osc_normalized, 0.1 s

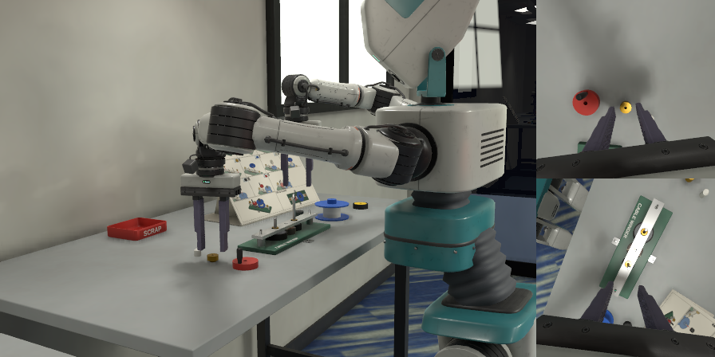R 462 -58 139, 0 0 -100, 92 38 0, 52. L 472 284 38, 0 0 -100, 94 34 0, 44. Base. Camera -409 1271 394, 58 -80 -15, -81 -59 -2

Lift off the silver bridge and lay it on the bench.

[-0.026, 0.132, -0.046, -0.005, -0.006, -0.102, 0.19, 0.002, -0.002, 0.004, 0.000, -0.003, -0.072, 0.31, 0.000, 0.000, 0.000]
